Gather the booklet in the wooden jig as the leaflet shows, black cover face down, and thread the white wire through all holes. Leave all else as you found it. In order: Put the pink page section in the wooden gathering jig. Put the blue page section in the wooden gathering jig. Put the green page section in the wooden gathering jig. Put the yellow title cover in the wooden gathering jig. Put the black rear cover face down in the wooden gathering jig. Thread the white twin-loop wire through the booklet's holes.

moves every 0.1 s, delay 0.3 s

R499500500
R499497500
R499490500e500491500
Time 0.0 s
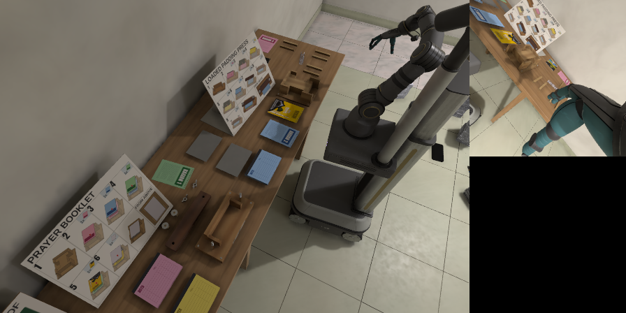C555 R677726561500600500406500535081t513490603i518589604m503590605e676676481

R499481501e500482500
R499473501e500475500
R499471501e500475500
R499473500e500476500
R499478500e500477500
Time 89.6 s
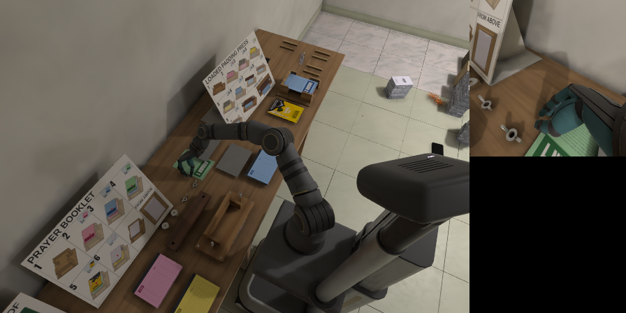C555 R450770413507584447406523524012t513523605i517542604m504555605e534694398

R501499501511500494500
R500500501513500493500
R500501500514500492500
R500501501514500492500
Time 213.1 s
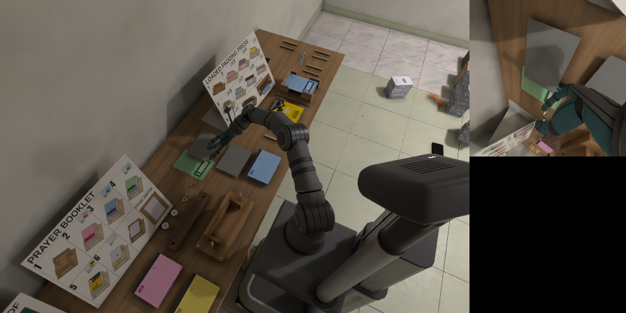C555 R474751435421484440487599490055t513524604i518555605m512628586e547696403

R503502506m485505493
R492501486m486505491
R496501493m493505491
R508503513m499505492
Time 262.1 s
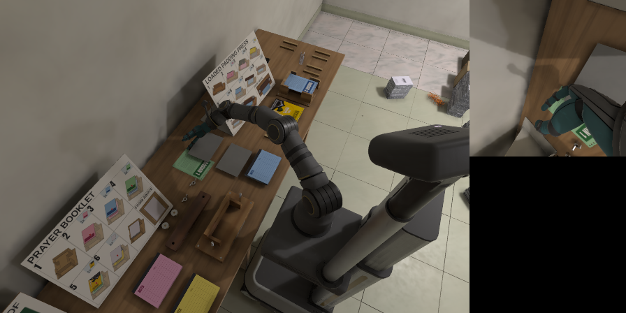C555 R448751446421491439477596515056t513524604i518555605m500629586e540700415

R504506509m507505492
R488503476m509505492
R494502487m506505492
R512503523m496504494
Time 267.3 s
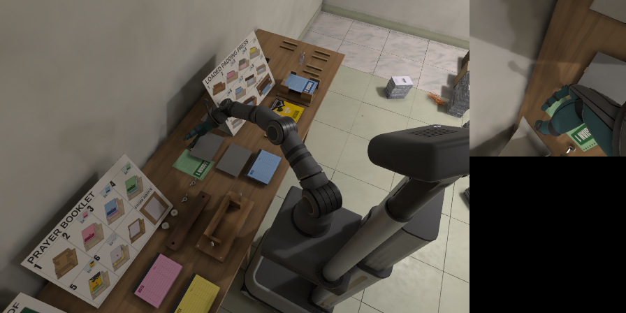C555 R450751447425492435475595518056t513524604i518555605m503629585e540701415

R496501491m502505493
R488500475m505506492
R505500509m505506492
R510503521m500505492
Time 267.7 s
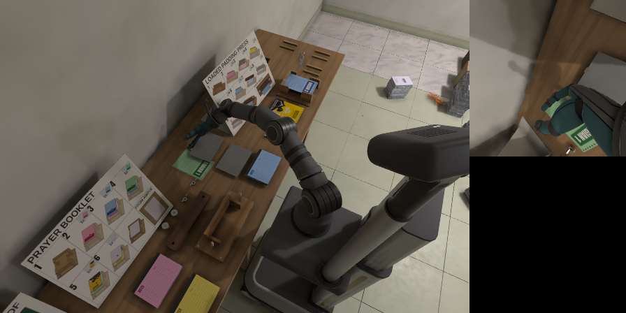C555 R450752447425492435475595517055t513524604i518555605m501626589e540702415

R494502490m496505492
R488501476m492505492
R506501509m488505492
R512503523m484505491
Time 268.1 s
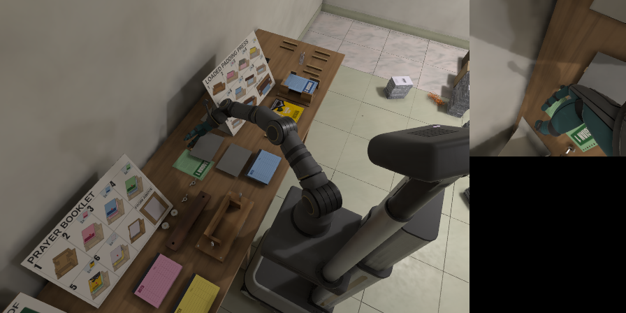C555 R449751447425493435475595518056t513523604i518555605m508629586e540701415

R495503491m484504491
R488503477m490504492
R506504508m496505492
R512506520m499505492
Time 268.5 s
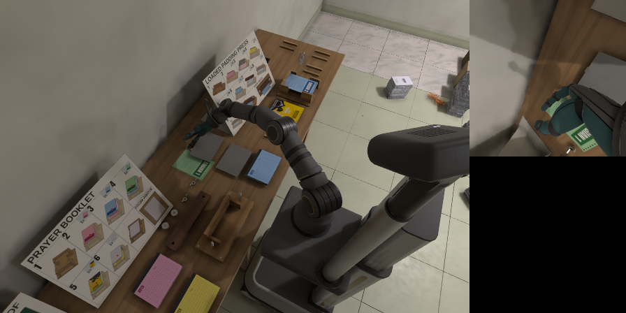C555 R449751447425492435475595518056t513524604i518555605m500629586e540701415

R495504489m504506492
R486502473m511506492
R499503498m513505492
R512505524m506504492
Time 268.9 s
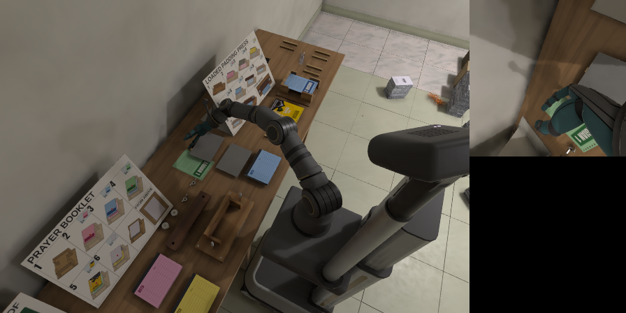C555 R449751447425493435475595518055t513524604i518555605m498628587e540701415

R512504525m500502495
Rm490501498
Rm485499501
Rm485498504
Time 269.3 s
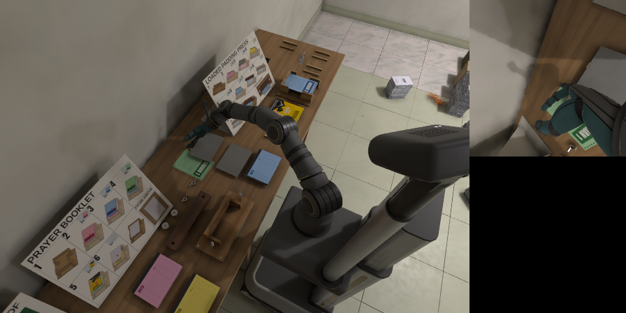C555 R449751445425493435476595518057t513524604i518555605m512631583e540700414

Rm485494507
R494500489m488493507
R482500467m494496504
R487499476m506503497
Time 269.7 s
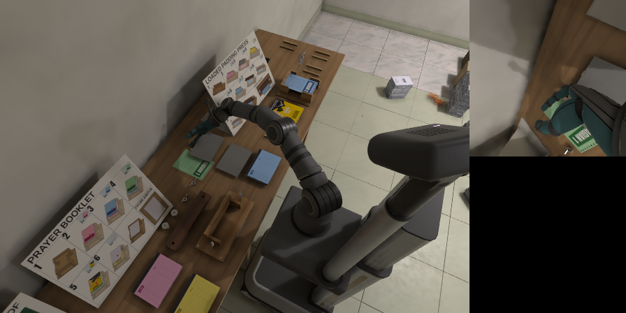C555 R450751448425492435475595518055t513524604i518555605m502627586e540702415

R510500517m515510490
R516500529m515509490
R495501491m511507491
R487501475m504505492
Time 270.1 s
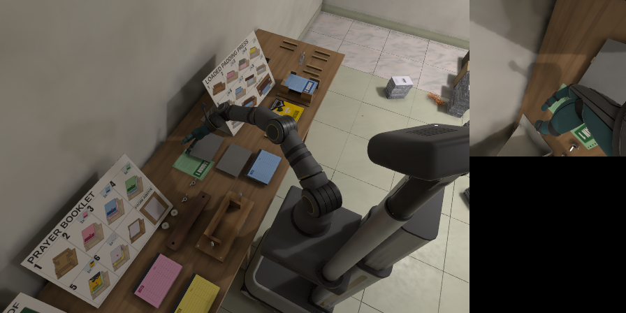C555 R446752441425492435475595517053t513524604i518555605m493622592e539698413

R505500509m496506492
R513501524m485506492
R495501491m484505492
R488502476m485504492
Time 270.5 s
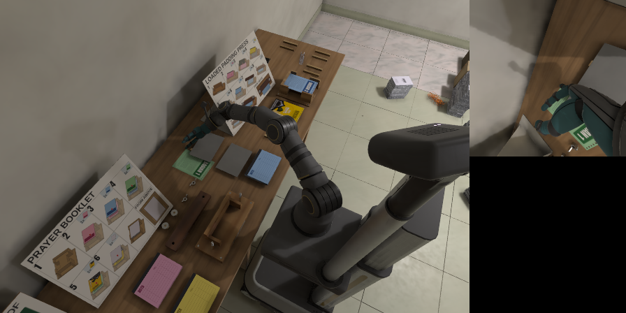C555 R447751441425492435475595518057t513523604i518555605m514631583e539698414

R506503508m484504491
R512505522m484504491
R495504490m488504491
R489503477m500505492
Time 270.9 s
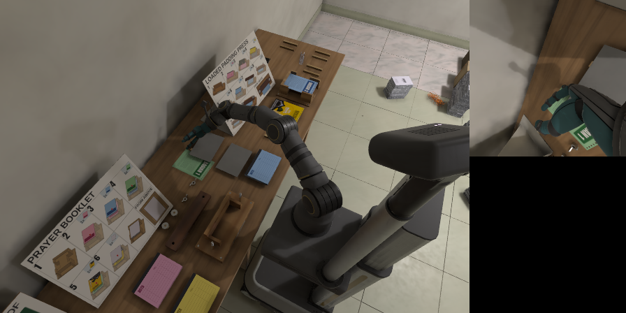C555 R447750442424493435474595519058t513524604i518555605m505632582e539698413

R506504508m508505492
R510506520m513500498
R494504490m515499500
R488501476m512498503
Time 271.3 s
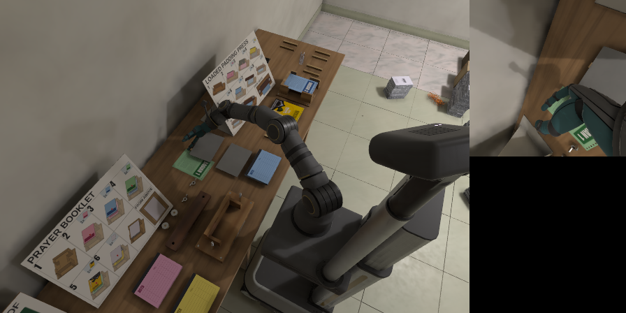C555 R447750442424493435475595519057t513524604i518555605m498632581e540697413

R506500510m503494508
R514500526m492496507
R495500491m490502500
R487499474m492504496
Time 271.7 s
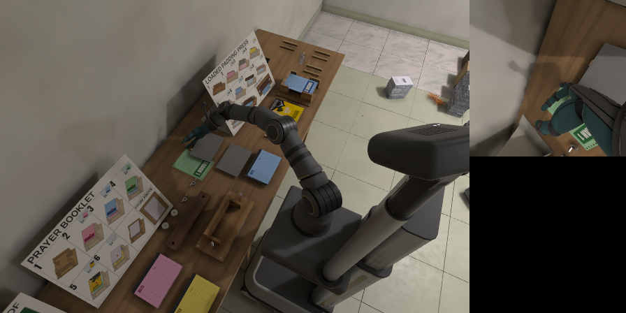C555 R446752441425492434475595517056t513524604i518555605m514629584e539698413

R505499509
R514500526
R495501491m498503496
R487500474
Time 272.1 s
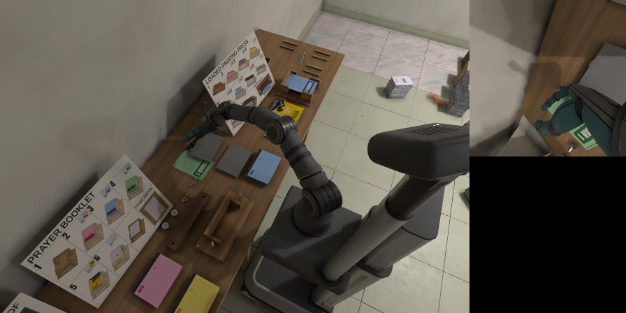C555 R447752443425492435475595517055t513524604i518555605m506627588e539698413

R505500508m497505494
R514501525m496505494
R496502492m496505493
R488502476
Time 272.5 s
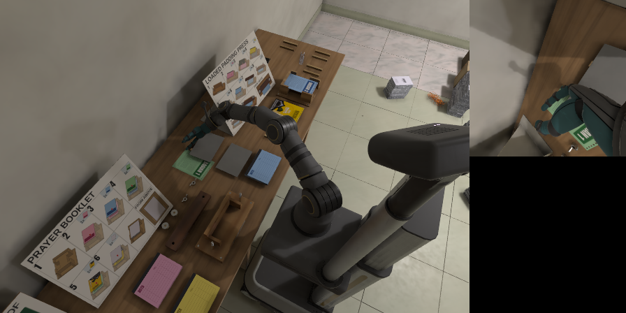C555 R446751441425492435475595517056t513523604i518555605m505628586e539698413

R505502509m498505493
R511504521m495501499
R494503490m494500500
R488502476m495501499
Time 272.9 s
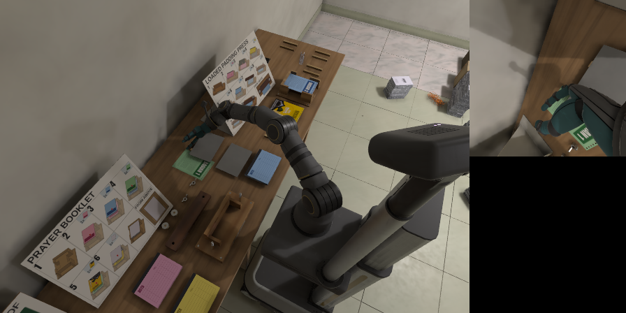C555 R447751443425492435475595518057t513523604i518555605m504630584e539698414

R506501509m496502498
R511503520m494499502
R494502489m494499501
R488501476m498502497
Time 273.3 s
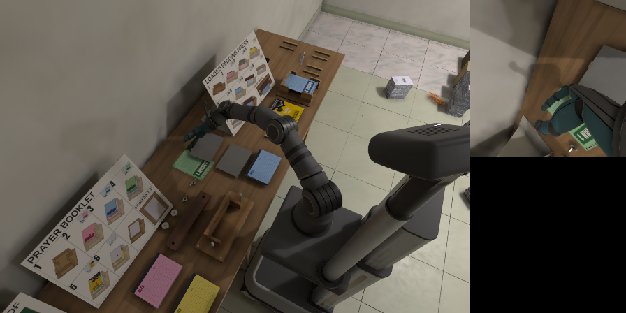C555 R447751443425492435475595518056t513524604i518555605m504629585e539698413

R506501509m501504494
R510504520m499504493
R493502489m500503495
R488501476m501505493
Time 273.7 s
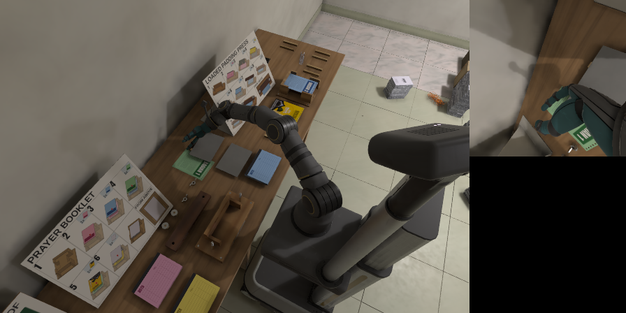C555 R447751442424493435475595519057t513524604i518555605m504631584e540697413

R506501510m500505495
R511503522m494499503
R494503491m491495506
R486501472m491498502
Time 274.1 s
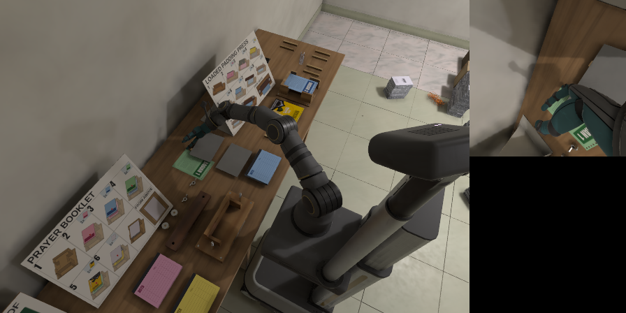C555 R447751442424493435475595519057t513524604i518555605m508632581e539697413

R500501498m492499500
R516500528m497503497
R515501526m504506494
R506500510m509508491
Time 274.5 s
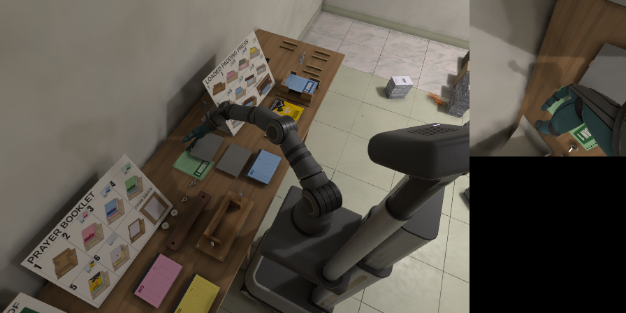C555 R447752443425492435475595517055t513524604i518555605m502627588e539698413

Rm514507490
Rm514505492
Rm509505492
R493500490499502499500m500506492
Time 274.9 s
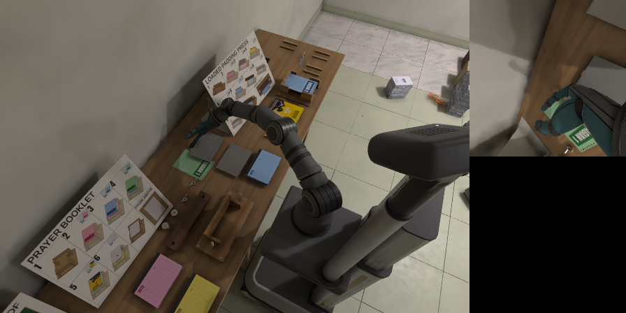C555 R450751448425492435475595517055t513523604i518555605m501627588e540702415

R481499469496504499500m488506492
R486500477495504498500m485506492
R508502517m484505492
R514504526497501499500m484505492
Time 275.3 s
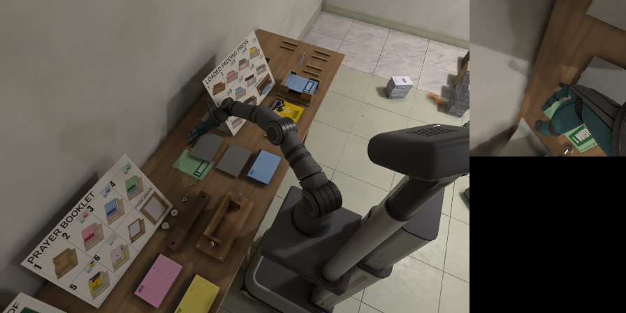C555 R450751447424492435475595517057t513523604i518555605m515630583e540701415

R496504491m484504491
R488503476m487504491
R505503508m489504491
R513504522m495502495
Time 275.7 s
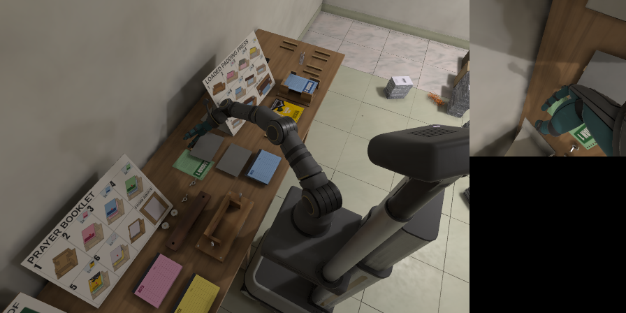C555 R449751448422490438477596515056t513524604i518555605m502629585e540701415

R497504490m501504496
R488502475m512503499
R505502509m515499503
R509504520m515496504
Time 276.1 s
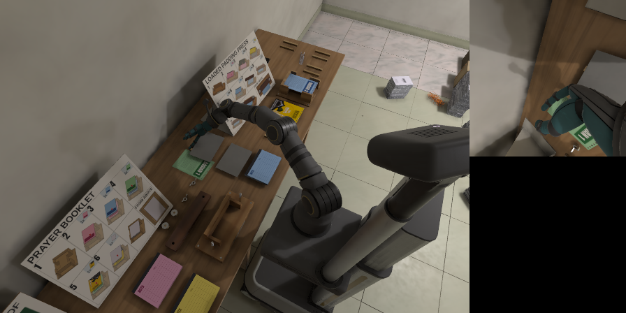C555 R448751447421490439477596515055t513524604i518555605m495628585e540701415

R492502489m510496504
R487499474m500500501
R506499509m491501499
R514500525m490503498
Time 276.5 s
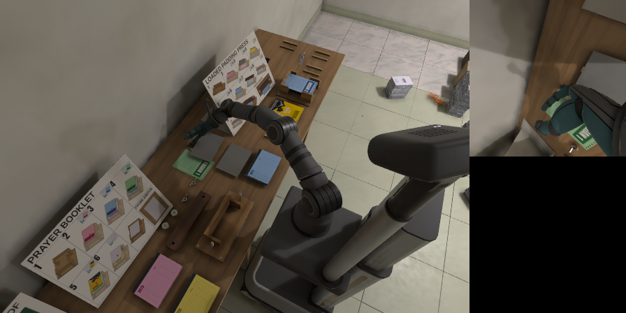C555 R449752448421491439478597514055t513523604i518555605m511627587e540701415

R495500491m493504495
R486499474
R505499509m495506492
R511502521m489505492
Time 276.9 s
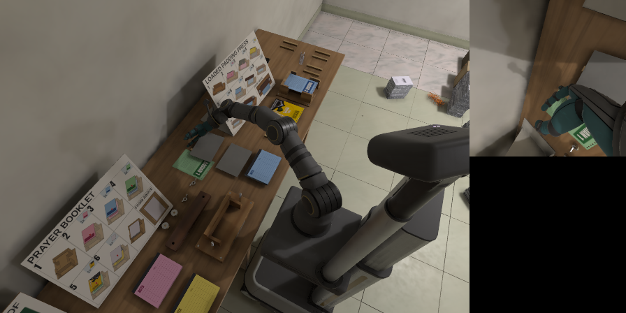C555 R450752448421490439478596514055t513524604i518555605m508626589e540701415

R494502490m487505492
R488502476m490505492
R506502508m492505492
R513504523m497505492
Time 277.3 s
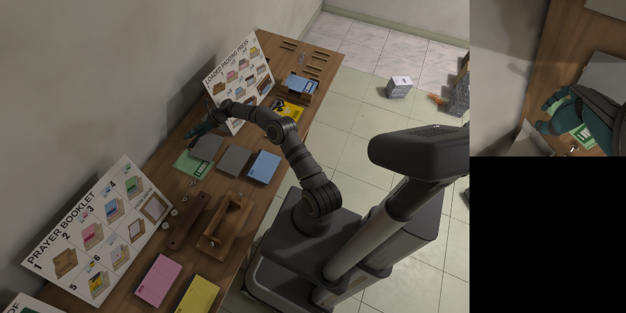C555 R449751448421491439477596514056t513523604i518555605m503628587e540701415

R496503491m503505492
R488502476m511506492
R505503509m515505492
R510504521m512505491
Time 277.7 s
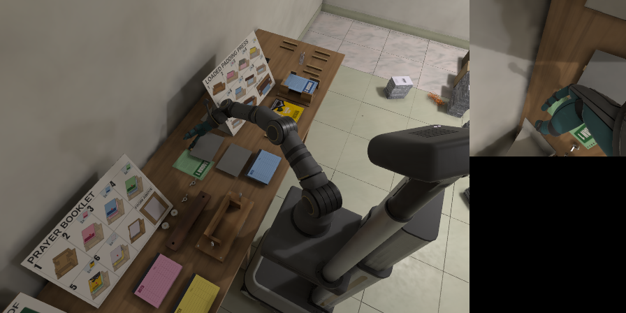C555 R449751448421490439477596514055t513524604i518555605m496628587e540701415

R493503490m507505492
R488501476m496506492
R506502509m485505492
R513503524
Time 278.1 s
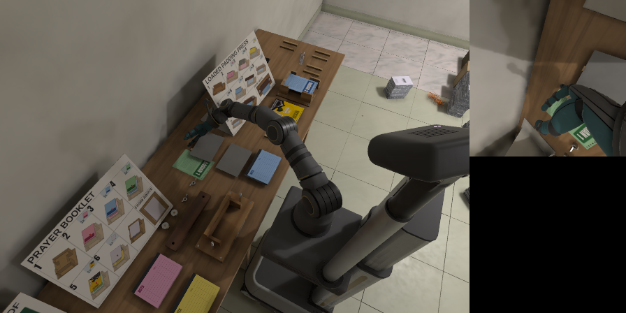C555 R449751448421491439478596514056t513524604i518555605m512630584e540701415

R496503491m484505492
R488502476m484504491
R506503508m484504491
R512505521m484504491
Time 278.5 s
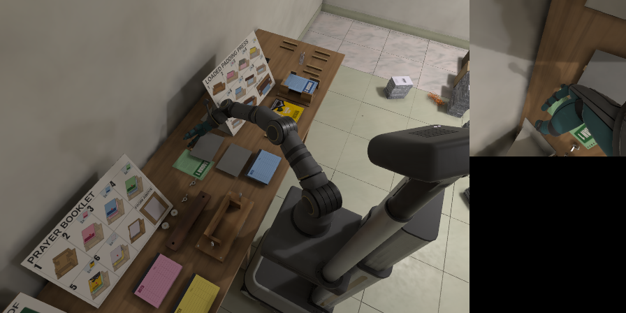C555 R448751447421490439477596514057t513524604i518555605m509631584e540701415

R495504490m489504491
R489503476m502506492
R506504509m511505492
R511507519m514500498
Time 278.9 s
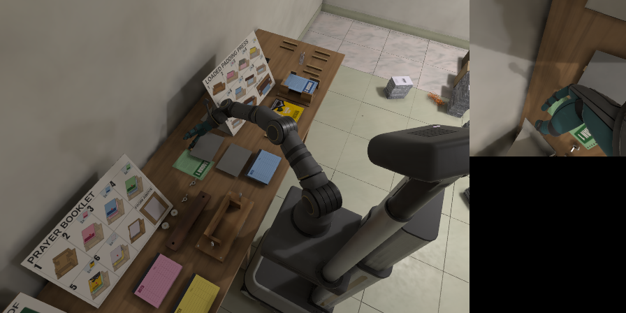C555 R449751448421490439477596515055t513524604i518555605m494628586e540701415

R493504489m515498500
R488501476m511501499
R505500510m501496506
R514500526m490496507
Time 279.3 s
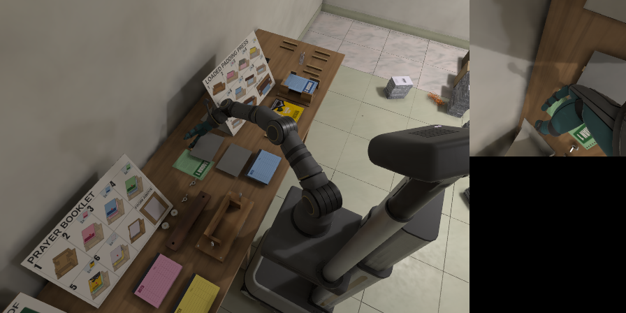C555 R449751448421491439478596515056t513524604i518555605m505628585e540701415

R495500491m487500502
R485499470m492502498
R499499497
R512503522m493498502
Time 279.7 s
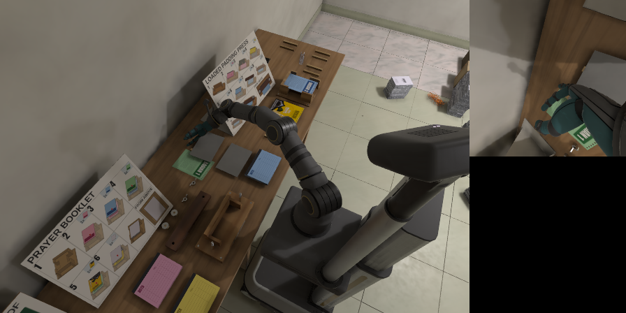C555 R449751449421490439478596514055t513524604i518555605m511626588e540701415

R512502523m488495504
Rm491498501
R502500502m494501499
Rm503503498
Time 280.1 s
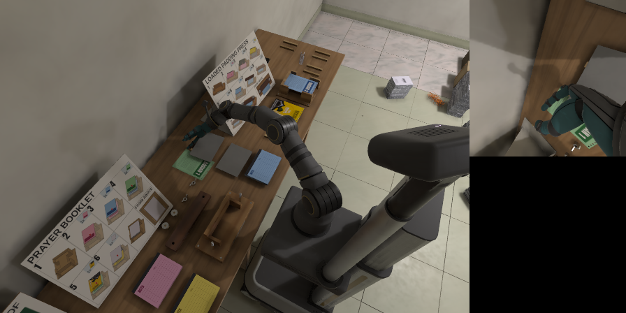C555 R448751446421491439478596514056t513523604i518555605m504628587e540700414

Rm510505496
Rm515506492
R498500497m515507490
R487501478m513504491
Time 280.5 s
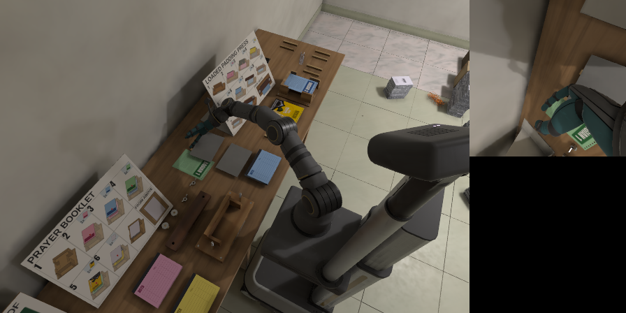C555 R450751449421490439477596514055t513524604i518555605m496626588e540702415

R480501465m504505492
R496501493m490506492
R516500530m485506492
R509501515m485506492
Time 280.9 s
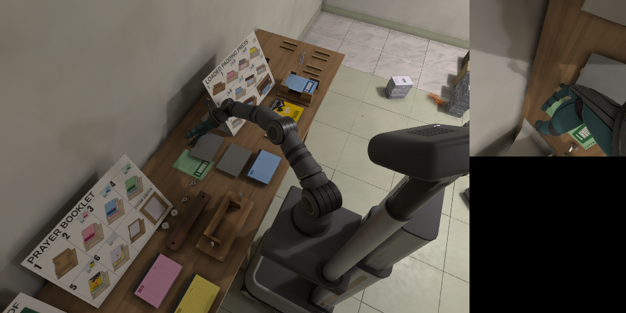C555 R449751447421490439477596514057t513523604i518555605m515630583e540700415

R489502476m484505492
R494502487m484504491
R513503523m484504491
R506504512m487503491
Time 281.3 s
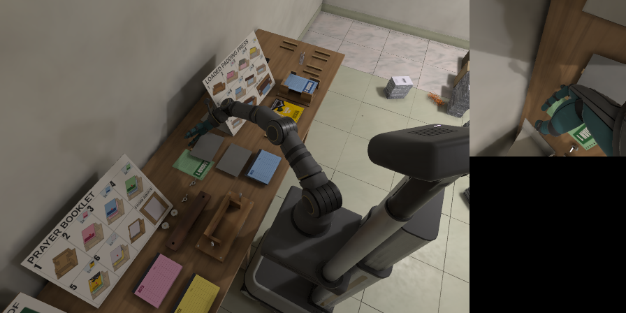C555 R449751448421490439477596514057t513524604i518555605m507630585e540701415

R489503476m497504493
R494502487m509507493
R512503521m515500502
R503505508m515494508
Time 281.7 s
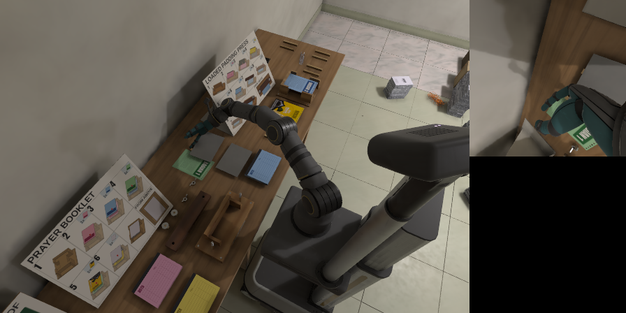C555 R449751448421490439477596514055t513524604i518555605m494627585e540701415

R487502476m513493507
R494499488m504494507
R514499524m493501500
R508500514m490505496
